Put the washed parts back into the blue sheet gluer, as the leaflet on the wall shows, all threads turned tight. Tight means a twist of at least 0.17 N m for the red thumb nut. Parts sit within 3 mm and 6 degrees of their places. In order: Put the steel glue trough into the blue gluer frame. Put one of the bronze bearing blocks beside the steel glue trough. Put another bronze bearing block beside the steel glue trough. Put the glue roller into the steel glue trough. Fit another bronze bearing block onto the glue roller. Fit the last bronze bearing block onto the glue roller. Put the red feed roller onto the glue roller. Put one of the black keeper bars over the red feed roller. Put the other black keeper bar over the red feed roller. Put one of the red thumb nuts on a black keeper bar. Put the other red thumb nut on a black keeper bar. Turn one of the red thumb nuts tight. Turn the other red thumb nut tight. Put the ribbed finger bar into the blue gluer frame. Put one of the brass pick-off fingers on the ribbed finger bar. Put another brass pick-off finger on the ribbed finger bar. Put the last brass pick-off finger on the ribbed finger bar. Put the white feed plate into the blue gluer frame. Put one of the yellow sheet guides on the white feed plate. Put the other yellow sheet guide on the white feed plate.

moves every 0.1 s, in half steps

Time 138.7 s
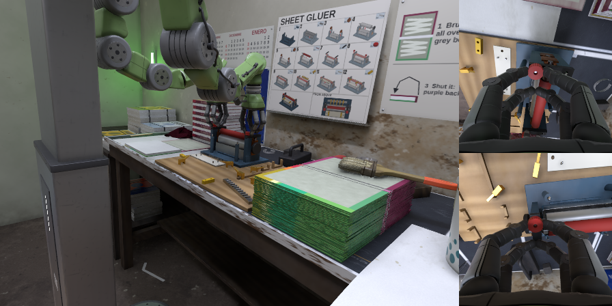C515 R525552524505600503448499585018t519483646i518517646m482507643r482494643e493508453 L487552561504600496575500566018t519517646i518483646m482493643r482507643e433504509

R506500481498624502500 L487500491500624500500
R502500482498624500500 L485500496500626500500
R498500482500624500500 L484500500500626500500
R494500483500622500500t500509497i501486495r500503499 L484500504500626500500
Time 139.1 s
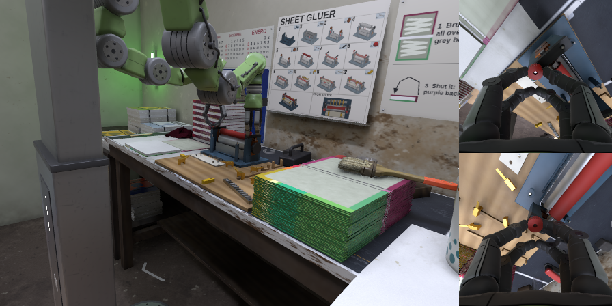C515 R526552520505600499532500595018t519483646i518517646m482507643r482494643e493510453 L484552560499600495599500485018t519517646i518483646m482493643r482507643e432499508

R492500485500622502500e498506502 L487500508502626500500e494450497
R489500487500624502500 L489500509502626500500e496460498
R489500489500616500500i501486495e498502504 L491500511500616500500e498476500
R491500495500574500500i501486495e498500504 L495500509500576502500e500496504
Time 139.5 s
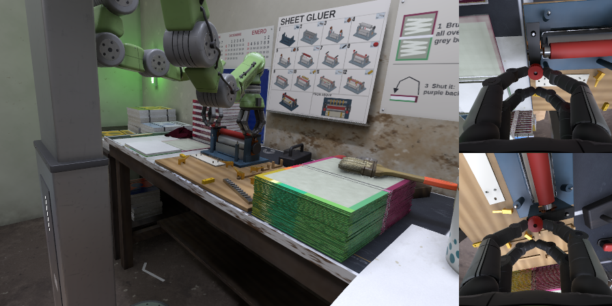C515 R523552518502600496592500538018t519483646i518517646m482507643r482493643e493512453 L481552562496600497553500415018t519517646i518483646m482493643r482507643e431492507

R498500498500530502500i501486495e498496504
Ri501486495
R502500498500500500500i502486495
Ri502486495
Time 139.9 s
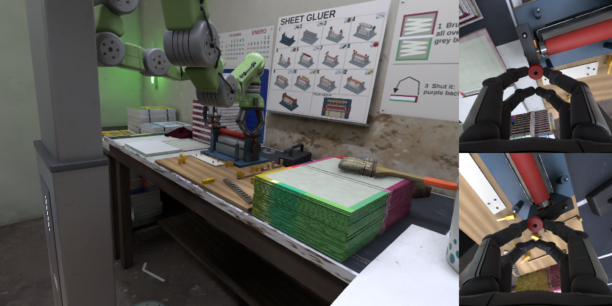C515 R523552518501600495597500525018t519483647i518517646m482507643r482493643e493512453 L480552562495600498540501409018t519517646i518483646m482493643r482507643e431492507

Ri502486495
Ri502486495
Ri502486495
Ri502486495
Ri502486495 L502498498
Ri502486495
Ri502486495
Ri502486495
Ri502486495
R504500500500496500500t500505499i501493498m500498500r500502500 L502498498500496500500t500495499i501507498m500501500r500499500
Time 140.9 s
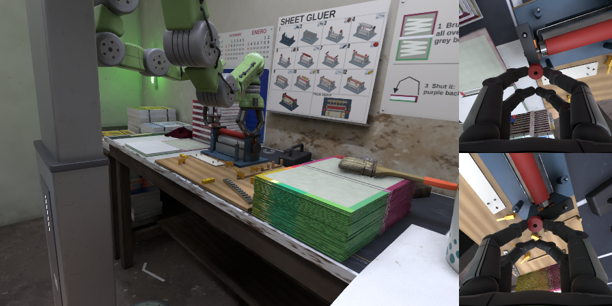C515 R523552518502600495597500526018t519483647i518517646m482507643r482493643e493512453 L480552562495600498541501409018t519517646i518483646m482493643r482507643e431492507

R504500500500486500500t500499500i500499500m500499500r500501500 L502498498500488500500t500501500i500501500m500501500r500499500
R506500501500460500500i500501500m500501500r500499500 L505498493500460500500i500499500m500499500r500501500
R511498505500422502500t500499500i500502500m500502500r500498500 L509496489500422500500t500501500i500498500m500498500r500502500
R515496508500396502500t500498500i500502500m500503500r500497500 L513496489500396500500t500502500i500498500m500497500r500503500
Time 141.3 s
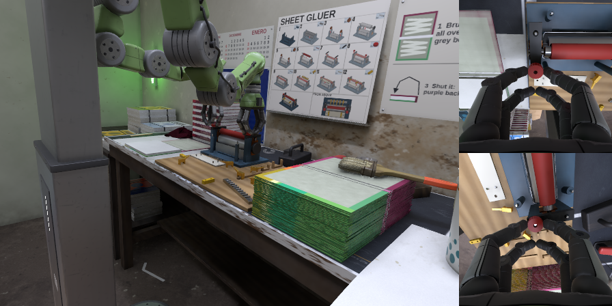C515 R524551518503600496580500560023t519481647i518520647m482508643r482492643e493511453 L481551561496600496572500431023t519519647i518480647m482492643r482508643e431493507

R515494510500386500500t500497500i500502500m500503500r500497500 L515496490500386500500i500498499m500497500r500503500
R511496513500384498500t500496499i500503499m500504500r500496500 L517496492500384500500t500503499i500498499m500497500r500503500
R508498515500384500500t500498500i500502500m500507501r500493501 L518498496502384500500t500501500m500493502r500507502
R504500516500384500500m500509502r500491502 L518500500502384500500t500501500m500491503r500509503
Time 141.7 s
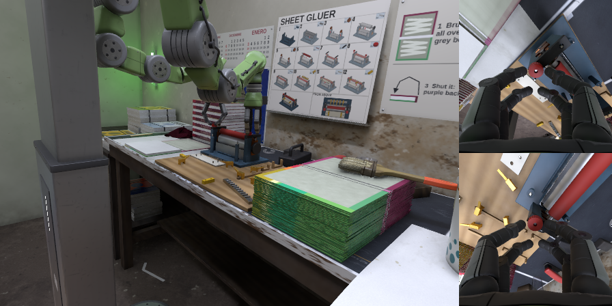C515 R526551521505600499511500599029t519477647i518522646m482513644r482487644e493509454 L484550560500600495600500504028t519522646i518478646m482487644r482513644e432497508

R502502514500384500500m500508502r500491502 L518502502500384500500i500499501m500491503r500509503
R498502514500382500500m500506502r500494502 L519500506500382500500m500494502r500506502
R496500515500384500500m500504502r500496502 L517500508500384500500m500496501r500504501
R493500513500384500500m500503501 L513500511500384500500
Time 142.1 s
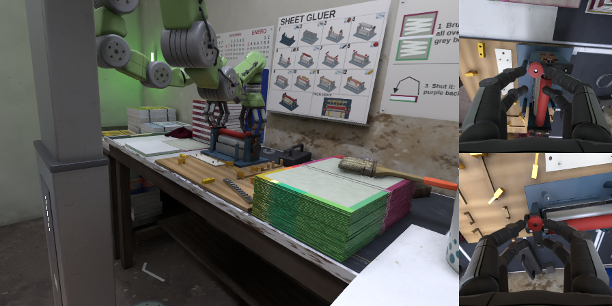C515 R525551525504600503435500576029t519477647i518522647m482521646r482479646e493507454 L488550561504600497565500576029t519522647i518477647m482479646r482521646e433502509

R491500509502384500500 L510502513500384500500
R487502506500384502500 L508502515500384500500
R486502504500384500500 L506502515500384500500
R486500502500384500500 L502500516500384500500
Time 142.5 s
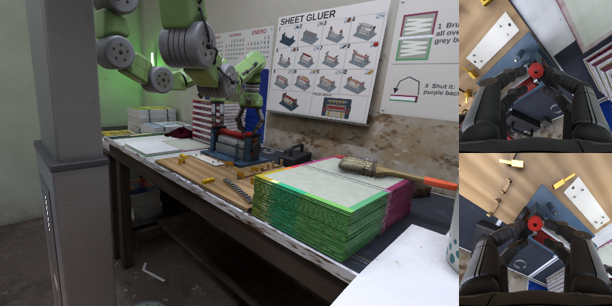C515 R522551526500600505400500504029t519477647i518522647m482522647r482478647e493505454 L489551565505600501488500599029t519522647i518477647m482479646r482522646e434506510

R486502498500384500500 L498500516502384500500
R487502493500384500500 L493500513500384500500
R487500491500384500500 L491500511500384500500
R490500487500384500500 L489500509500384500500
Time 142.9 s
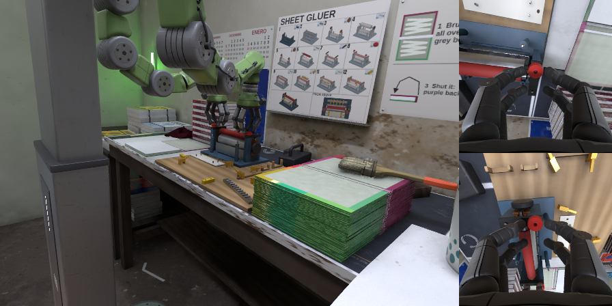C515 R518551525497600504429500430029t519477647i518522647m482522647r482478647e492503453 L487550568503600504420500559029t519522647i518477647m482478646r482522646e435510511

R492500485500384500500 L489500507500384500500
R496502482500384500500 L486502504500384500500
R498502482500384500500 L486500502500384500500
R502502482500384502500 L485502496500384500500
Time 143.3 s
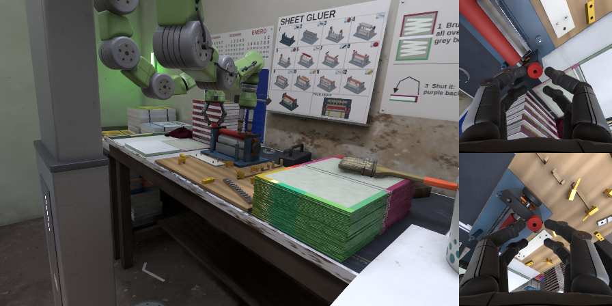C515 R517551522495600500503500400029t519477647i518522647m482522647r482478647e491500451 L483550568499600505402500481029t519522647i518477647m482478646r482522646e435512511

R506500483500384502500 L487500493500384500500
R508500485500384500500 L489500491500384502500
R513500487500384500500 L491500489500384502500
R515502488500382500500 L494502485500384500500
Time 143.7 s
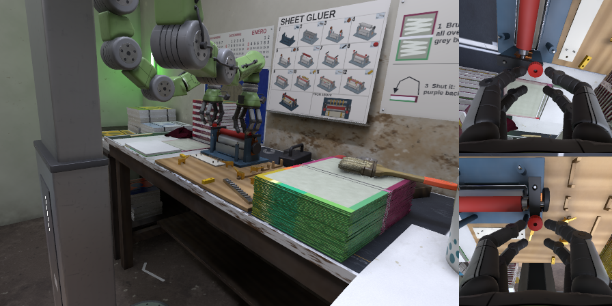C515 R519551519496600496575500434029t519477647i518522647m482522647r482478647e491496450 L480550566495600503447500415029t519522647i518477647m482478646r482522646e435514511

R517502490500384500500 L496502482500384500500
R513504492500408500500 L498502486500408500500
R508508495500452500500 L501506492500452500500
R504508498 L502510498
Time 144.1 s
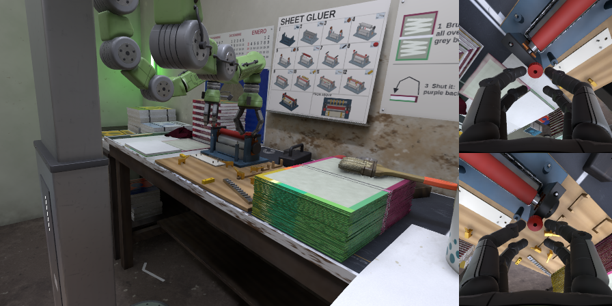C515 R521552517499600495598500480029t519477647i518522647m482522647r482478647e491493450 L480551564495600501496500400029t519522647i518477647m482478646r482522646e434514511

L502506500
hold
R502502500
hold
Rt500506500i500495500m500495500r500506500 Lt500495500i500506500m500504500r500496500
R502502498500502500500 L502500500500502500500
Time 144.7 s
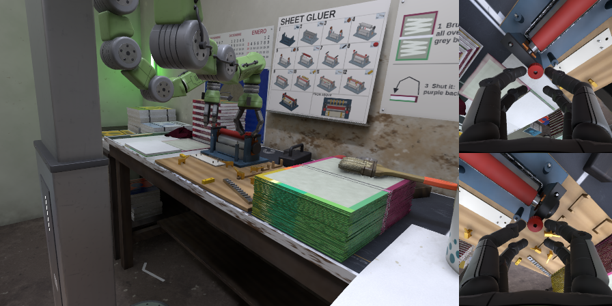C515 R521552518499600495598500480027t519478647i518522647m482522647r482479647e491493450 L480552564495600501496500400027t519521647i518478647m482479646r482521646e434515511

R502502500500506500500t500506500i500495500m500495500 L502500500500508500500t500495500i500506500m500504500r500496500
R502502500500512500500t500502499i500497499m500498499r500502499 L502500502500514500500t500499500i500503499m500501500r500499500
R498502500500540500500t500506497i500493497m500494497r500506497 L504502504500540502500t500495498i500507497m500505498r500495498
R492502503500580500500t500509496i500488495m500490496r500511495 L507502509500580502500t500492497i500513495m500509497r500491497
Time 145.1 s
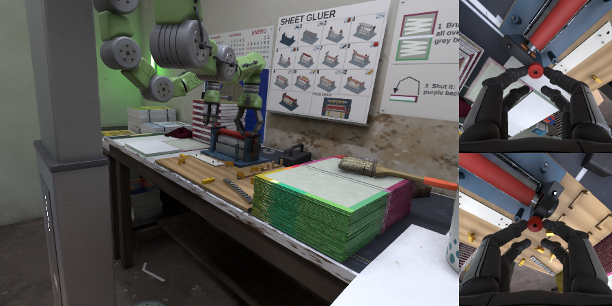C515 R520552518498600495595500468020t519482647i518518646m482516646r482485646e491494450 L480552565495600501483500401021t519518647i518481647m482483646r482517646e434514511

R489500509500610500500t500510496i500488495m500490496r500511496 L510502513500612500500t500491497i500514495m500511496r500489496
R491500513500622500500t500510497i500487496m500492498 L512500515500622500500t500492497
R494500515502624500500 L515500510500624500500t500490497i500515495m500506498r500494498
R498500514502624500500 L519500508500626500500
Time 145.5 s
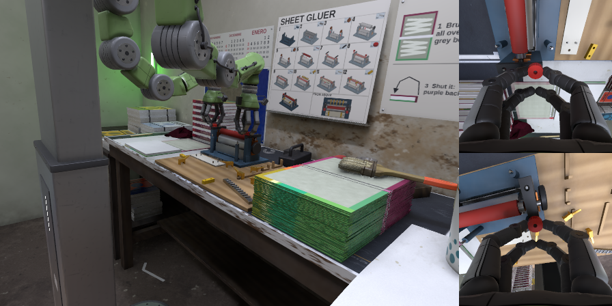C515 R517552520495600498542500409018t518483647i518517646m482507643r482494643e491498451 L482552568497600505416500445018t519517646i518482646m482493642r482507642e434513511

R502500516500624500500m500498499 L521500504500626500500
R504500518500624502500 L520500500500624500500
R508500515500624500500 L520500496500624502500
R511500513500624500500 L519500492500624502500t499492497i500513495m500501500r500499500
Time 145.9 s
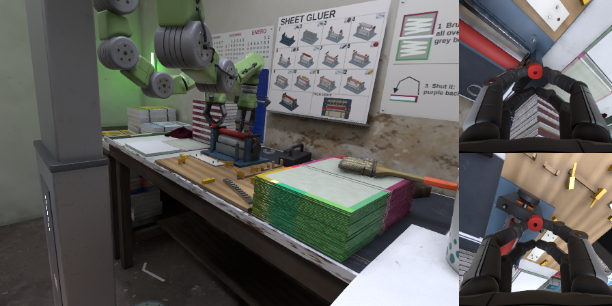C515 R517552524495600502458500409019t517482647i518517646m482507643r482494643e492502452 L486552568502600505405500530018t519516647i518482647m482493643r482507643e435511511

R519502510500624500500t502508497i500490497m500501501r500500501 L517500488500624500500t499493497m500499500r500501500
R525502505500626500500t503507497i499494498m500503501r500498501 L514500484500624500500i500512496
R530502497498626498500t503505498m500504501r500497501 L510500483500624500500t500495498i500512496m500498501r500502501
R527502493498626500500t502502499i500497499m500505502r500496502 L508500479500626502500t500494498i500515495m500501500r500499500
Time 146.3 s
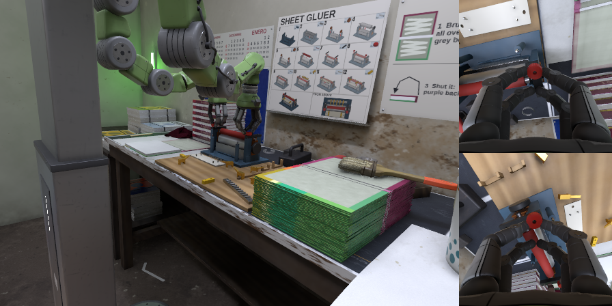C515 R520552527498600506404500473016t517483647i518516646m482510644r482492644e492505453 L488552566505600502462500592019t518516646i518481647m482492643r482508643e434508510

R523502489498624500500t501504499i500496498m500503501r500497501 L504500479500626500500t500492497i500516494m500503499r500497499
R521504488498626500500t501507498i501490496m500497499r500503499 L498500480500626500500t500491497
R516504484498624500500t501509497i501486495m500493497r500506497 L494500483500624500500i500515495
R514502484500624500500i501486494 L492500483500624500500i500514495
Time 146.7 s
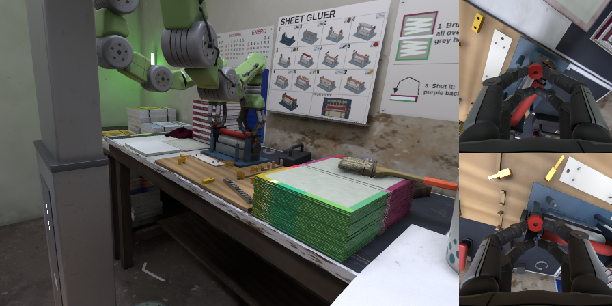C515 R524552526503600505418500557018t518483647i518518646m482509644r482493644e493508454 L488552562504600498547500588018t518517647i518483647m482493643r482507643e434505509

R512502483500624500500i501487496m500497499 L488500485500624500500
R508502481498624500500t500507497i502488496m500499500r500501500 L487500489500626500500t500492497i500513496m500501500r500499500
R504502479498622502500i502489496m500501500r500499500 L485500494500624500500
R500502480500622500500i502490496 L483500496500624500500i500512496m500499500r500501500
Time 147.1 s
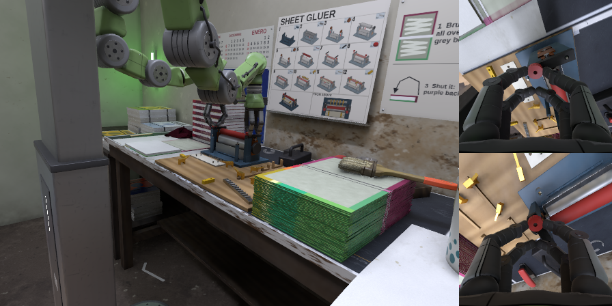C515 R526552522505600501491500600018t517483647i518518646m482508643r482494643e493509453 L485552560501600495598500520018t519517647i518482647m482493643r482507643e432501508

R496502482500622500500i503490496e496508500 L482500500500624500500t500493497e492448497
R492502483500624500500t500508497i503487495m500498499r500502499 L485500506500626500500i500511496m500499500r500501500
R490502485500624502500i503486495m500497499r500503499 L485500510500626500500t500492497
R487502487500624502500t501509497i503486495 L487500511500626500500t500490496i500513495m500502499r500498499e498490502
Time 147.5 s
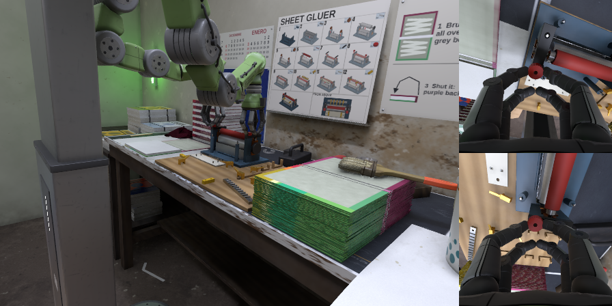C515 R525552519504600497570500571018t517483647i518517646m482508643r482494643e493511453 L482552561497600496578500437019t519517647i518483647m482492643r482508643e431492507

R489500493500598500500i504486495 L493500511500598502500i500514495m500503499r500497499e498494502
R496500496498550500500i504487495e499498506 L499500506500550502500e500500502
R500500500i504487495 L502500502500516500500
Ri504487495 L502500500
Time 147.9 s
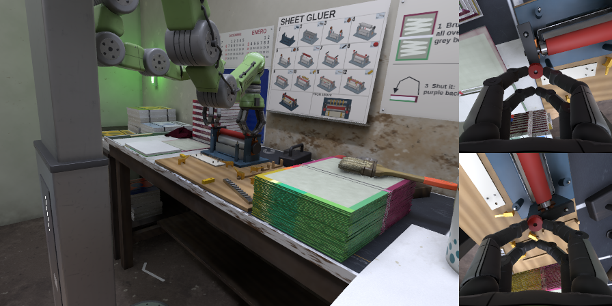C515 R523552517502600495594500534018t518483647i518517646m482508643r482494643e493512453 L480552562495600498542500409018t519517646i518483647m482493643r482507643e431492507

Ri505487495
Ri505487495
R502502502502494500500t500505499i503493498m500499500r500501500 L502500500500494500500t500495499i500507498m500501500r500499500
R502502502502486500500t500501500i500499500m500499500r500501500 L504500498500486500500t499500500i500501500m500501500r500499500
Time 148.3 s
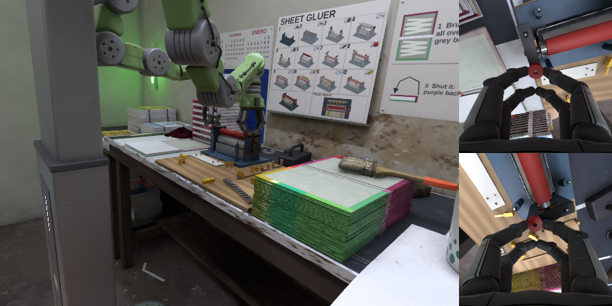C515 R523552518502600495594500535018t518483647i518517646m482508643r482494643e493512453 L480552562495600498543500410019t519517647i518483647m482493643r482507643e431492507

R506500503500458500500t500499500i500501500m500501500r500499500 L506498495500458500500t500501500i500499500m500499500r500501500
R511498507500420500500t500498500i500502500m500502500r500498500 L511498491500420500500t500501500i500498500m500498500r500502500
R513496511500390500500t500498500i500502500m500503500r500497500 L515496488500390500500t501502500i500498500m500497500r500503500
R513494513500380500500t500497499i500502499m500503500r500497500 L517494490500380500500t500502499i500498499m500497500r500503500
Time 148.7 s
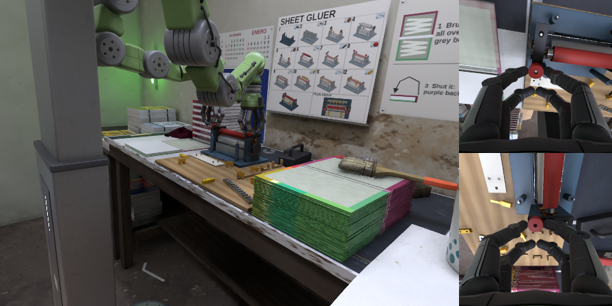C515 R525551519504600497566500575024t518480647i518520646m482509643r482492643e493511453 L482551561497600496581500441024t519520647i518480647m482491643r482509643e431494507

R512496515500378500500t500497499i500503499m500504500r500496500 L517496492500378500500t500503499i500497499m500496500r500504500
R508498515500378500500i500502500m500507502r500492502 L520498496500378500500t500502500m500492502r500508502
R502500516500378500500i500501501m500508503r500490503 L520500500500378502500m500491503r500509503
R498500516500378500500m500508503r500491503 L519502504500378500500m500491503r500509503
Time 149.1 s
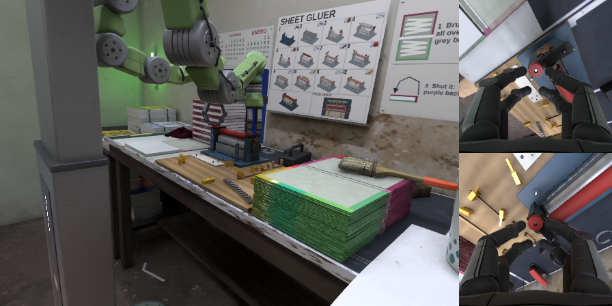C515 R526551522505600501486500599029t518477646i518522646m482516645r482485644e493509454 L485550560501600495597500523029t519523647i518478646m482484644r482516644e432499508

R496502515500378500500r500494502 L517502508500380500500
R493502513500378500500t501500500m500504501r500496501 L515502510500380500500
R489500511502380500500 L514500515500378500500m500498501r500502501
R487502508500380500500 L510500515500378500500
